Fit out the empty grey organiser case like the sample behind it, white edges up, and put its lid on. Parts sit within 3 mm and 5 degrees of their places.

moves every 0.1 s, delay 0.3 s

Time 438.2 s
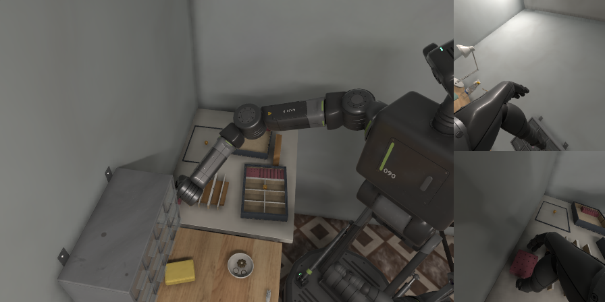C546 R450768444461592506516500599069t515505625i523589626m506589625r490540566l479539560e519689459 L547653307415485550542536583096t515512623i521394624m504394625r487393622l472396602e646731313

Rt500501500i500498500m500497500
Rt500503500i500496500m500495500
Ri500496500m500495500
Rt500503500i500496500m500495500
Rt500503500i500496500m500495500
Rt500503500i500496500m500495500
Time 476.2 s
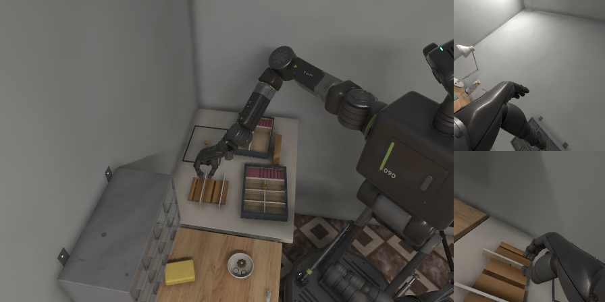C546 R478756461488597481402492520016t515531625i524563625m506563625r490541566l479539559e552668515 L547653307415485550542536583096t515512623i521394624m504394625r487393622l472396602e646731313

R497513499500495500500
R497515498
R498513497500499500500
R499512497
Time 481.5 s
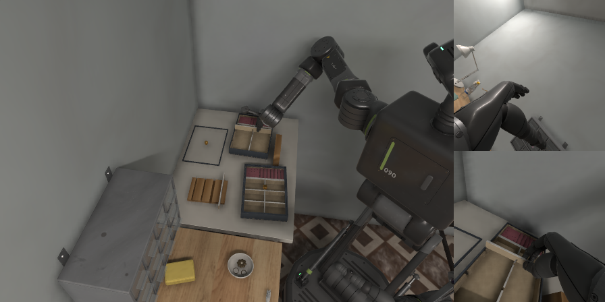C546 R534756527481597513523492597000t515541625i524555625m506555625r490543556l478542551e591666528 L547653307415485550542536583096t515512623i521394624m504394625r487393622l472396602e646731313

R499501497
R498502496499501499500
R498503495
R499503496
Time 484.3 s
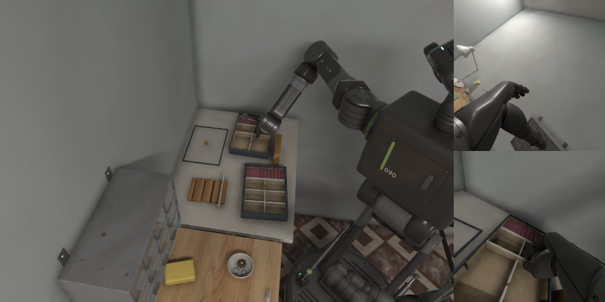C546 R534765526482598512523492597000t515541624i524555625m506555625r490543556l478542551e586670528 L547653307415485550542536583096t515512623i521394624m504394625r487393622l472396602e646731313

Rt502510497i499495498m500494497
Rt501503499i500498499m500498499
Rt500499500i500501500m500501500
Rt500499500i500501500
Rt500499500i500502500m500502500
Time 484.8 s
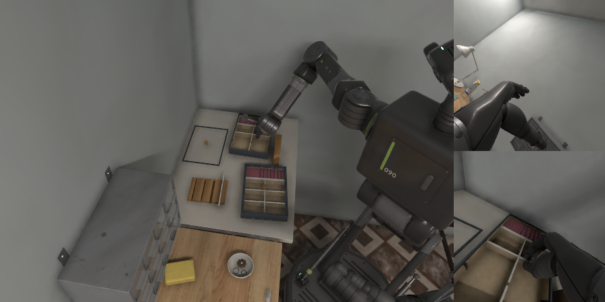C546 R534766526482598512523492597001t515540625i524555625m507555625r490543556l478542551e585670528 L547653307415485550542536583096t515512623i521394624m504394625r487393622l472396602e646731313

Rt500498500i500502500m500503500
Rt500493500i500506500m500506500r500499501l500499501
Rt500494500i500504500m500504500r500497503l500500503
Rr500498506l500499504
Rl501497504
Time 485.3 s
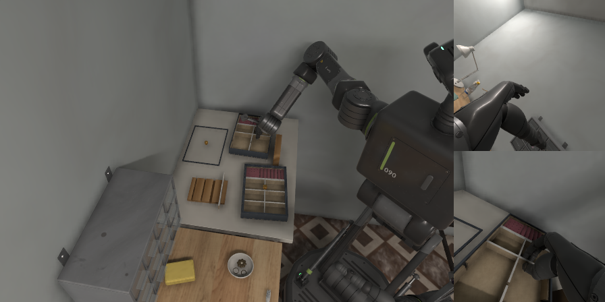C546 R534766526482598512523492597008t515536625i524559625m507560625r490542556l478542551e585670528 L547653307415485550542536583096t515512623i521394624m504394625r487393622l472396602e646731313

R499497499r500500503l501498505
R499488499r500500502
R499478498501499500500t500498500i500501501m500501500r500500502
R497471492502495500500r500500502l500500502
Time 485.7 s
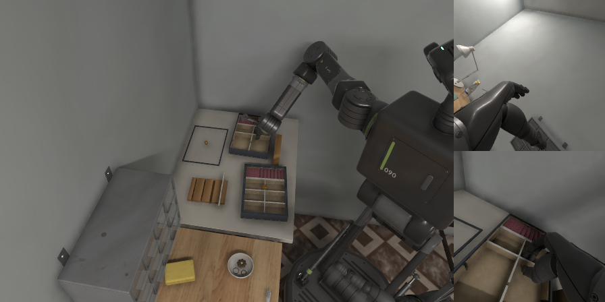C546 R534765526482598512523492597014t515532625i524561625m507562625r490540562l479539557e585670528 L547653307415485550542536583096t515512623i521394624m504394625r487393622l472396602e646731313

R493470484503490500500i500501500r500500502
R487478475505484500500r500500502
R482487467507479500500
R479493462508476499500e471499496
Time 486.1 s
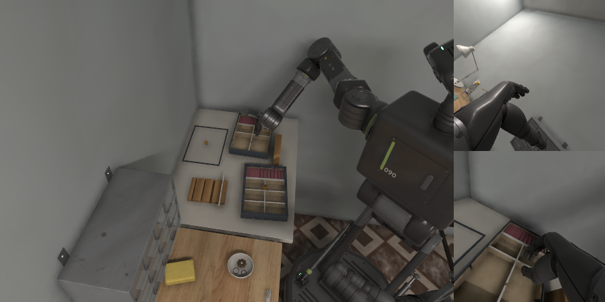C546 R532755523481597513516490598017t515531625i524562626m507563626r490540565l478539560e589666528 L547653307415485550542536583096t515512623i521394624m504394625r487393622l472396602e646731313

R478494459508473499500
R478495458507472500500
R478495459505471500500
R478496459503471499500
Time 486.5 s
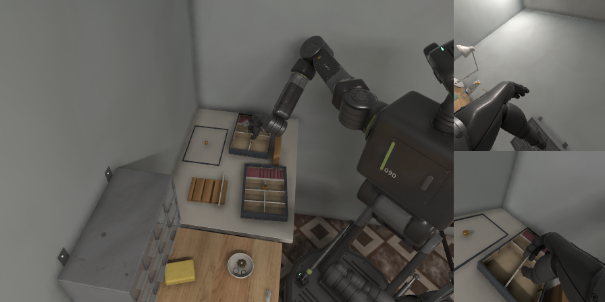C546 R523751508477596516482480596017t515531625i524563625m507563626r490540566l478539560e577665526 L547653307415485550542536583096t515512623i521394624m504394625r487393622l472396602e646732313

R478497460501471498500
R478498460499471498500
R478498461497471497500
R478499463496471496500e503500501
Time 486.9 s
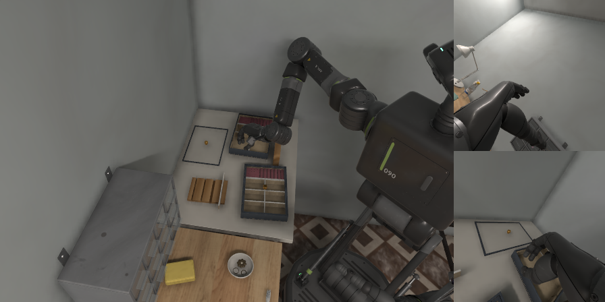C546 R514750491472596510444476579017t515530625i524563625m507563626r490540566l478539560e568664523 L547653307415485550542536583096t515512623i521394624m504394625r487393622l472396602e646732313

R479500465495472496500e505499503
R479499466493473496500e501498500
R480501468493474496500
R482503472494478497500
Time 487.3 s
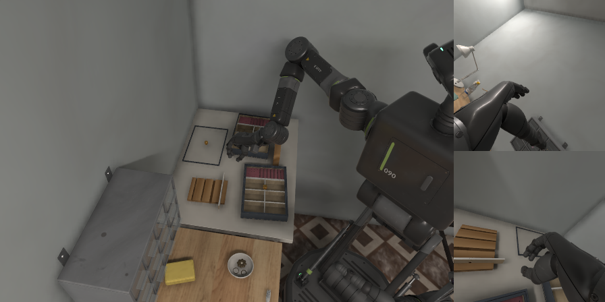C546 R505750474477597494415483549017t515530625i524563625m507563626r490540566l478539560e567663523 L547653307415485550542536583096t515512623i521394624m504394625r487393622l472396602e646731313

R485507476496483497500
R490512483497489498500
R494515490498495499500
R497511495
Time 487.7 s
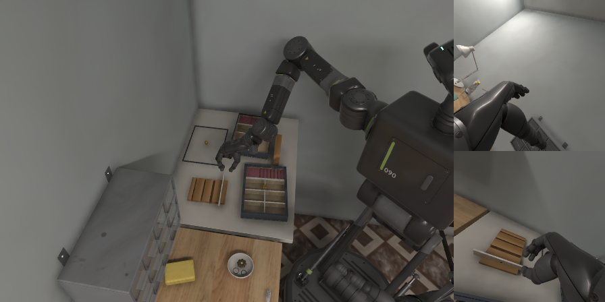C546 R497752462486597480402490520017t515530625i524563625m507563626r490540566l478539560e563663521 L547653307415485550542536583096t515512623i521394624m504394625r487393622l472396602e646731313

R499503497500500500500
hold
hold
R499506499
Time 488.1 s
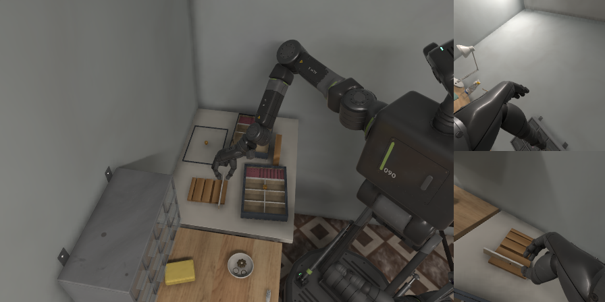C546 R496756459489597478402492515017t515530625i524563625m507563626r490540566l478539560e559664519 L547653307415485550542536583096t515512623i521394624m504394625r487393622l472396602e646731313

R498513497500499500500
R498515496
R498513497
R499512497
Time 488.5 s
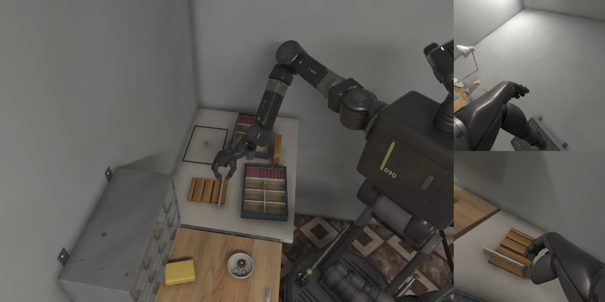C546 R495759459489597478401492515017t515530625i524563625m507563626r490540566l478539560e556665518 L547653307415485550542536583096t515512623i521394624m504394625r487393622l472396602e646731313

R499510497t500504500i500497500m500497500
R500506497t500506500i500495500m500494500
Rt500506500i500495500
Rt500506500i500494500m500494500
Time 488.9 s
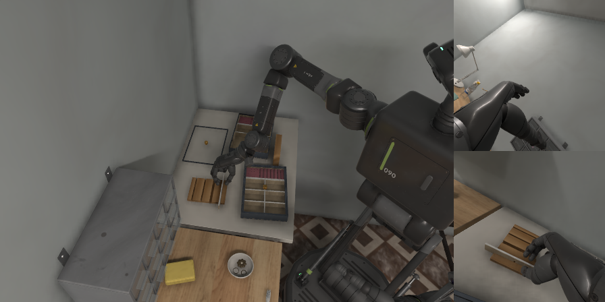C546 R495765458489597478401492514016t515531625i524562625m507562626r490540566l478539560e552667515 L547653307415485550542536583096t515512623i521394624m504394625r487393622l472396602e646731313

Rt500506500i500494500m500494500
Rt500506500i499494500m500494500
Rt500504498i499498499m499498498
Rt501510496i499497498m499497497r500501498l501500498
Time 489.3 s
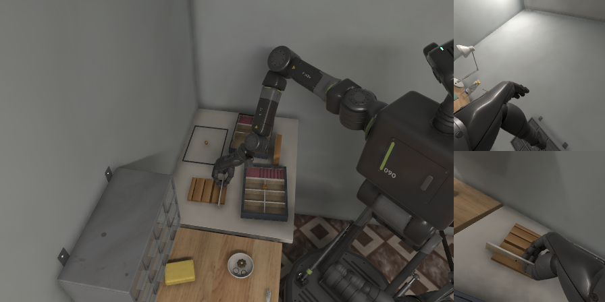C546 R494765457489597478401492514002t515538625i524555626m507555626r490540566l478539560e551667515 L547653307415485550542536583096t515512623i521394624m504394625r487393622l472396602e646731313

Rt502514494i499496497m499495496r500500497l501500497
Rt502514495i499495498r500500497
R500497500i498494498m500493497r500500497l501500497
R500488500r500500497
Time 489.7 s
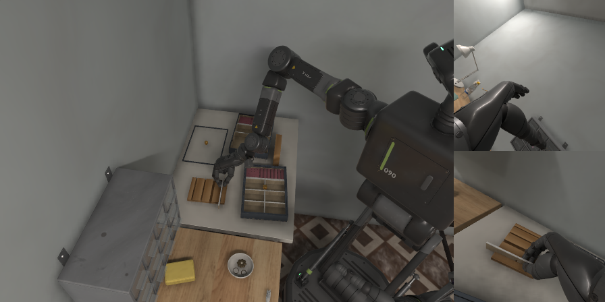C546 R494765457489597478401492514000t515540624i524554625m506554625r490540564l479539558e551667515 L547653307415485550542536583096t515512623i521394624m504394625r487393622l472396602e646731313

R501478500r500500497l500500498
R503472502500503501500r500500497l500500498
R506471507501507501500
R511479514501513501500r500501498l500501498
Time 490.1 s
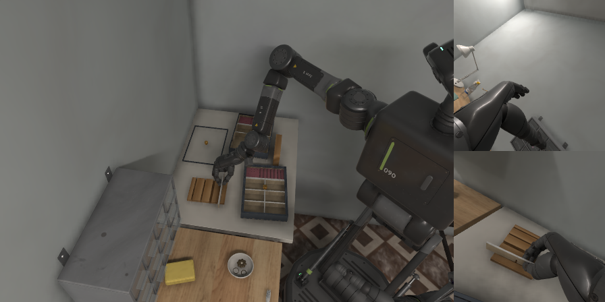C546 R494761458489597478401492515000t515540624i523554625m507554625r490540560l479539555e554666517 L547653307415485550542536583096t515512623i521394624m504394625r487393622l472396602e646731313

R516488521502519501500
R519493526502524502500
R521495529502527502500t501513495r499501498l500501499
R523496531502529502500
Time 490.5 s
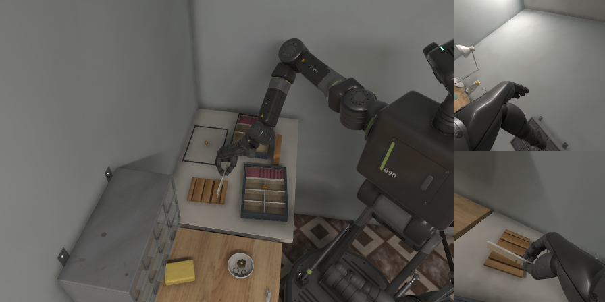C546 R499752464483597482406490532000t515540624i523554625m507554625r491541558l479540553e562663521 L547653307415485550542536583096t515512623i521394624m504394625r487393622l472396602e646731313

R523496531502530502500
R523497532502530501500r500502499l500501499e506503503
R522498532501529500500e509504504
R522499532500529500500
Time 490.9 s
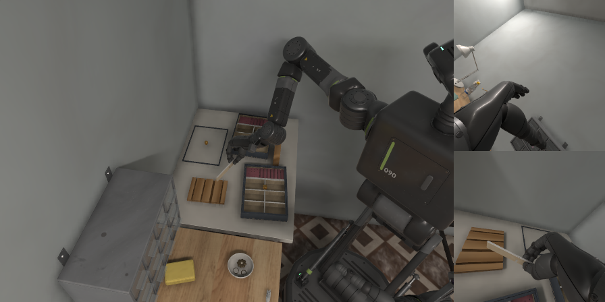C546 R508750477475597493427486567000t515540624i523554625m507554625r490542556l478541552e565663522 L547653307415485550542536583096t515512623i521394624m504394625r487393622l472396602e646731313

R522499532499530501500
R522500533499529500500
R522500533498529500500
R522501532498528500500
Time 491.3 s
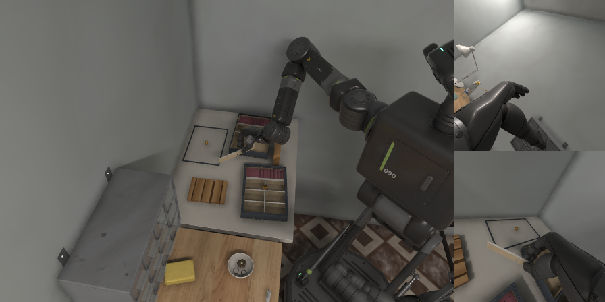C546 R517750492473596504463486592000t515540624i523554625m507554625r490543556l478542551e569664524 L547653307415485550542536583096t515512623i521394624m504394625r487393622l472396602e646732313

R521501530498526500500e521504506
R517502526498523500500
R514504520498519500500
R509509513499512500500
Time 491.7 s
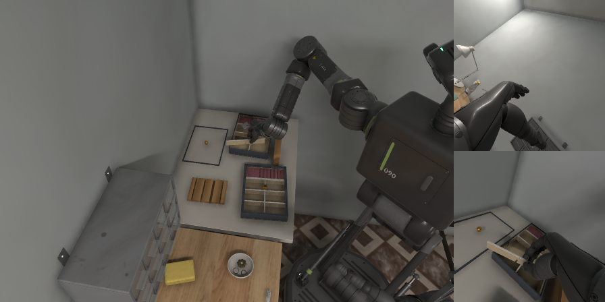C546 R527751506476597511503489599000t515540624i523554625m507554625r490543556l478542551e577665526 L547653307415485550542536583096t515512623i521394624m504394625r487393622l472396602e646731313

R504513506500506500500
R501509502500502499500
Rt500512496
R500499499500500500500
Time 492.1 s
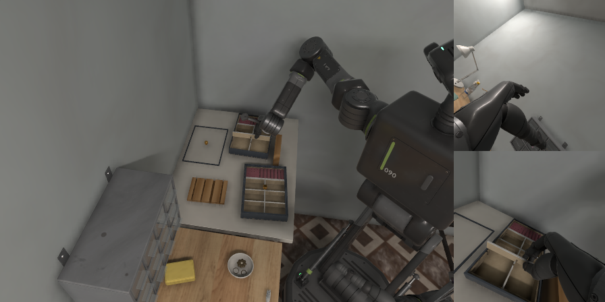C546 R531755513478597514522491597000t515540624i523554625m507554625r490543556l478542551e579666527 L547653307415485550542536583096t515512623i521394624m504394625r487393622l472396602e646731313

hold
hold
R499501497
R499503496501499501500
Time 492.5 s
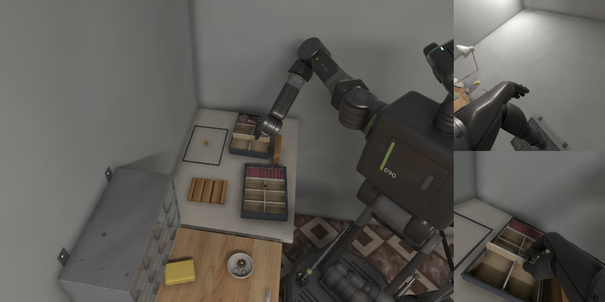C546 R531756513479597513523491597000t515540624i523554625m507554625r490543556l478542551e579666526 L547653307415485550542536583096t515512623i521394624m504394625r487393622l472396602e646731313

R499504496501498502500
R499504496
R500504497
R499503498
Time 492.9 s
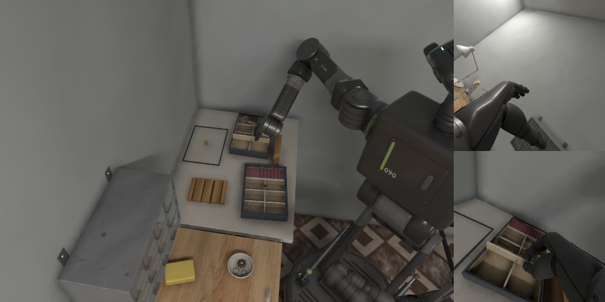C546 R531757513477596514521491597000t515540624i523554625m507554625r490543556l478542551e577667526 L547653307415485550542536583096t515512623i521394624m504394625r487393622l472396602e646731313

R500503500
R501502501
R501500502
R501500503
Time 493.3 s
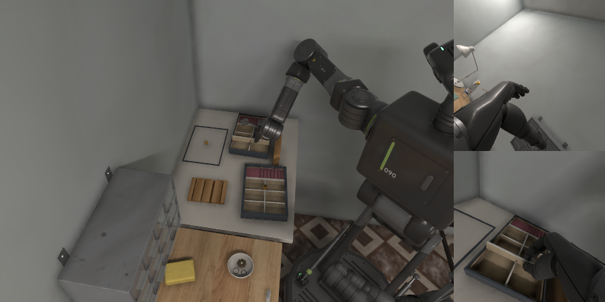C546 R531759512477596514521491597000t515540624i523554625m507554625r490543556l478542551e575667526 L547653307415485550542536583096t515512623i521394624m504394625r487393622l472396602e646731313

hold
R500500499
R499500496
R499500495
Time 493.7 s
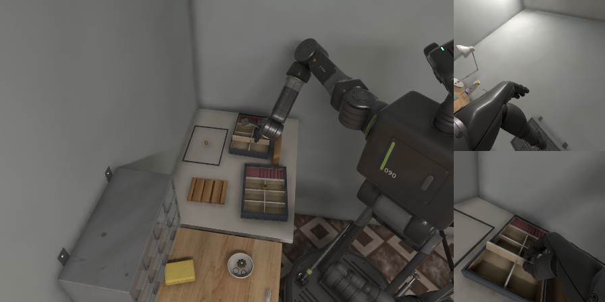C546 R531759514477596514521491597000t515539624i523554625m507554625r490543556l478542551e576667526 L547653307415485550542536583096t515512623i521394624m504394625r487393622l472396602e646731313

R499501497
R500502499
R500503500e500504500
R500504500e501506501
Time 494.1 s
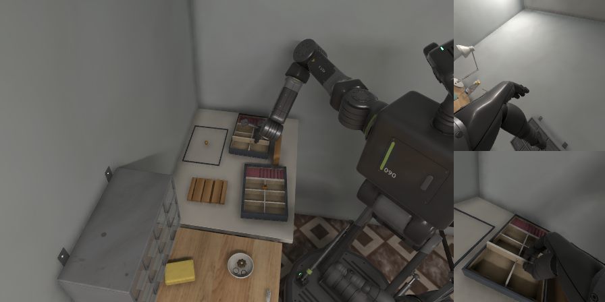C546 R531760513477596514521491597000t514540624i523554625m507554625r490543556l478542551e575667525 L547653307415485550542536583096t515512623i521394624m504394625r487393622l472396602e646731313

R500504500e500505500
R500504499e500505500
R500504499e501506500 Le501499499
R500504499e501505500
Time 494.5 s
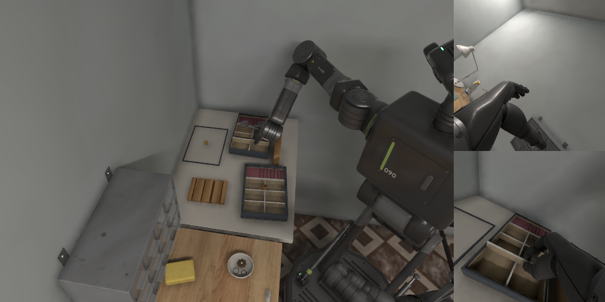C546 R531762513477596514521491597000t514539624i523554625m507554625r490543556l478542551e575669525 L547653307415485550542536583096t515512623i521394624m504394625r487393622l472396602e646732313

R500504498e498504499
R500505498e499506499
R500503499e501507499
R500501499
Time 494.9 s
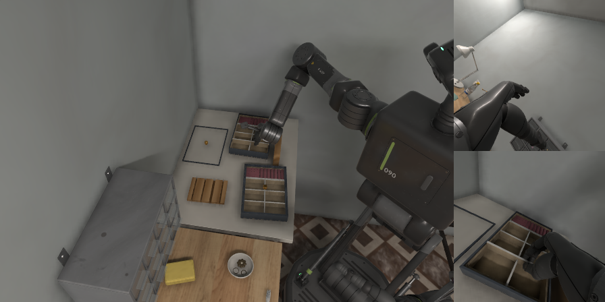C546 R531764513477596514521491597000t514539624i523554625m507554625r490543556l478542551e575671525 L547653307415485550542536583096t515512623i521394624m504394625r487393622l472396602e646731313

hold
hold
hold
Rt500508498i500497499m499496499
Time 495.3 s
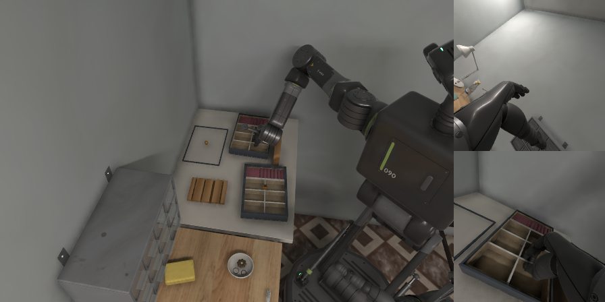C546 R531766513477596514521491597000t514539624i523554625m507554625r490543556l478542551e575672525 L547653307415485550542536583096t515512623i521394624m504394625r487393622l472396602e646731313

Rt500501500i500499500m500499500
Rt500499500i500501500m500501500
Rt500499500i499502500m500502500
Rt500498499m500502499
Rt500498500i500503500m500503500
Rt500495500i500505500m500505500r500498502l500499502
Ri501504500r500499504l501498503
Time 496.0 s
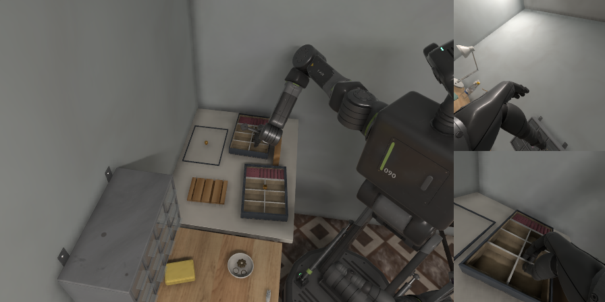C546 R531766513477596514521491597004t514537625i523556626m507556625r490543556l478542551e575672525 L547653307415485550542536583096t515512623i521394624m504394625r487393622l472396602e646731313

Rm500503500r500497504l501498506
Rr500499506l500499503
R500494499
R500483499t501500500r500500504l500500502
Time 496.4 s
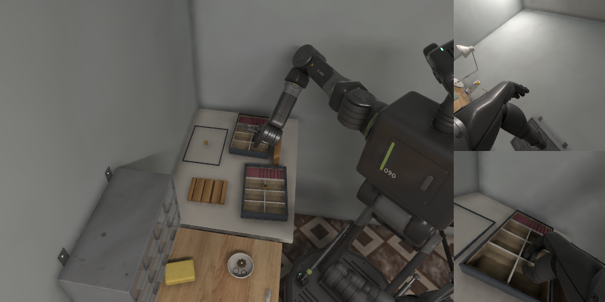C546 R531766513477596514521491597013t514533625i524561626m507561625r490541559l479540554e575672525 L547653307415485550542536583096t515512623i521394624m504394625r487393622l472396602e646731313

R497472499
R488464500r500500502
R480465501l501500502
R476474501
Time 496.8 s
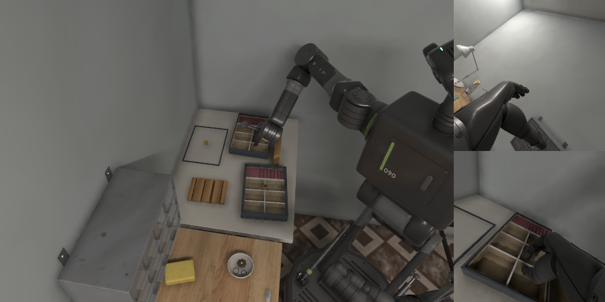C546 R530759513477596514521491597013t515533625i524561626m507561625r490540565l478540558e579671526 L547653307415485550542536583096t515512623i521394624m504394625r487393622l472396602e646731313

R480486501
R488494500
hold
hold
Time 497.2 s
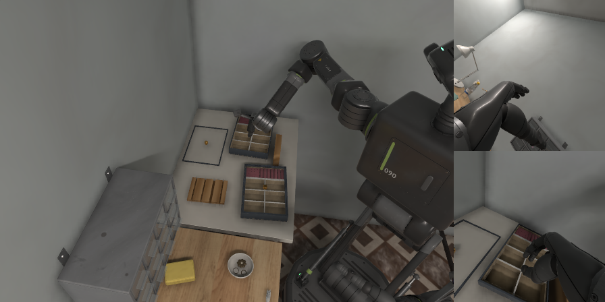C546 R522748514477596513521491597013t515533625i524561626m507561625r490540566l479540559e580669527 L547653307415485550542536583096t515512623i521394624m504394625r487393622l472396602e646731313

hold
hold
hold
Rt500497500i500505501m499498498
